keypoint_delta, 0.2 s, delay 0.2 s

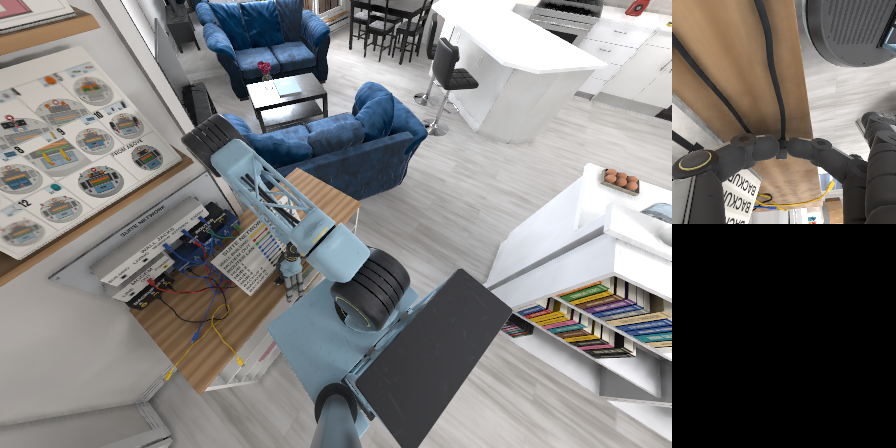R -247 1059 360, -30 91 -29, 61 -6 -79, 7, tips 0 -18 158, 30 99 175, 0 13 160, -30 94 176. Base. Camera 1898, 0 84 54, 100 0 0

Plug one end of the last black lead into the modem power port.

R500477500504500494496501505t500509495i500497501m500486492r500499501 B500500500
